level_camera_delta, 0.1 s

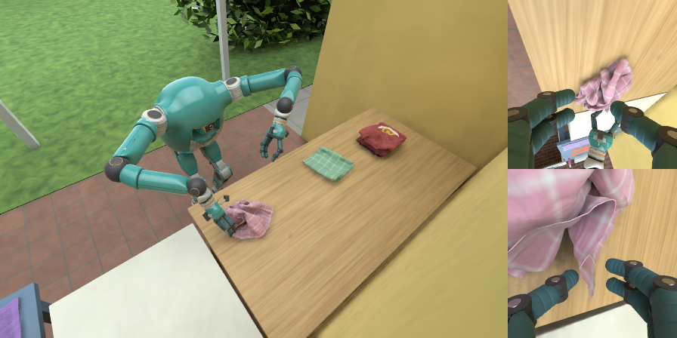R -84 909 436, 47 81 -34, 62 -58 -53, 28, tips 0 -23 145, 12 22 146, -12 22 146. L 87 792 748, -26 76 -59, 63 -33 -71, 37, tips 0 28 146, 12 -26 147, -12 -26 147. Base. Camera 1763, 2 76 65, 100 -2 0

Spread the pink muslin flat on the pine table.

R500500500500500500495t500504500i500496500m500496500 L500500500500500500499t500500500i500500500m500500500 B500500500
